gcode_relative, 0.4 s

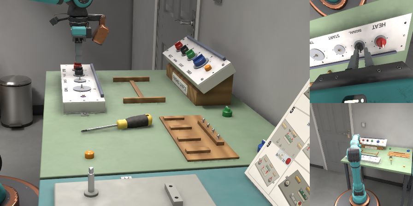R 340 260 97, 0 1 -100, -33 94 1, 17. Base. Camera 775 -1249 448, -10 95 -31, 99 11 4

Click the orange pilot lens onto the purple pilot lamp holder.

G91 G1 X32.3 Y-98.3 Z-6.2 A-0.1 B0.1 C0.0 S35.8
